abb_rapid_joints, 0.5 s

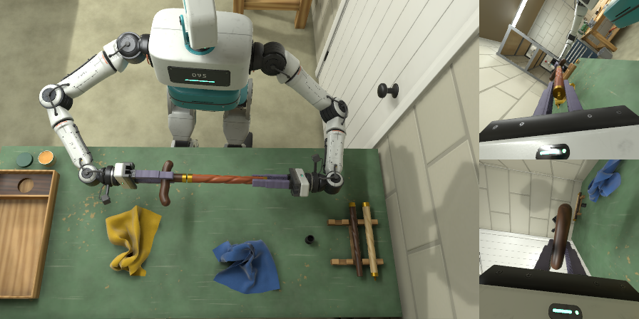R joints 67 55 -77 92 -10 57 -5, 469 -69 190, -5 100 -1, 0 -1 -100, 29. L joints 25 54 -16 87 -34 80 -127, 456 211 183, 5 -100 2, -68 -5 -73, 26. Torso joints 290. Base. Camera 878 144 1413, -37 1 -93, -7 100 3
T_ROB_R: MoveAbsJ [67.4,55.2,-76.8,91.9,-10.3,57.5,-5.4], vmax, fine, tool0;
T_ROB_R: g_MoveTo 29.0;
T_ROB_L: MoveAbsJ [25.4,54.4,-16.4,87.4,-33.5,79.6,-126.7], vmax, fine, tool0;
T_ROB_L: g_MoveTo 25.8;
Set_torso [289.8];
Set_base [0.0,0.0,0.0];

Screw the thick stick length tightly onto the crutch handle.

T_ROB_R: MoveAbsJ [67.3,55.0,-76.6,91.4,-10.1,58.2,-5.7], vmax, fine, tool0;
T_ROB_R: g_MoveTo 0.0;
T_ROB_L: MoveAbsJ [24.5,51.8,-12.9,86.9,-36.5,81.7,-140.4], vmax, fine, tool0;
T_ROB_L: g_MoveTo 38.8;
